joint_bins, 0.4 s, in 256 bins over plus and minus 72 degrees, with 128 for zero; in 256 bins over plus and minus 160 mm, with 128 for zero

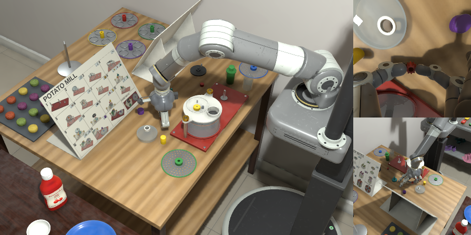R joints -42 61 -34 97 39 40 15, 609 143 24, 5 -4 -100, 71 -70 7, 15, tips 0 -23 158, 30 111 167, 0 16 160, -30 112 167. Torso joints 893. Camera -149 1188 1373, 38 -58 -72, -84 -55 0

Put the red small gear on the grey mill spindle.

124 121 122 132 123 135 128 1 128 128 128 128 128 128 128 128 128 128 128 128 129
